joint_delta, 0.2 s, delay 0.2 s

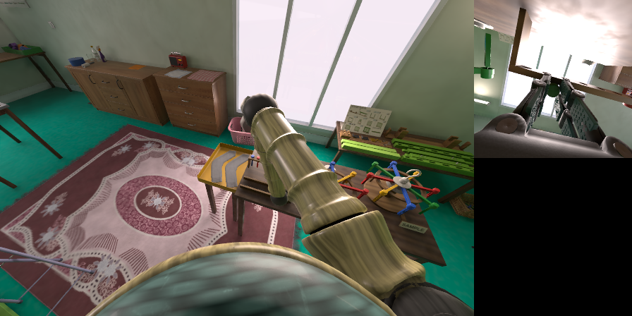R joints 97 -9 -14 112 -148 -86 21, 720 -395 112, 87 -48 -12, 48 87 1, 20. Torso joints 776. Base. Head -8 46. Camera 130 -12 871, 69 -10 -72, -14 -99 0

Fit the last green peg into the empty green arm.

R533497504538495495502480 T501 B500500500 E501500
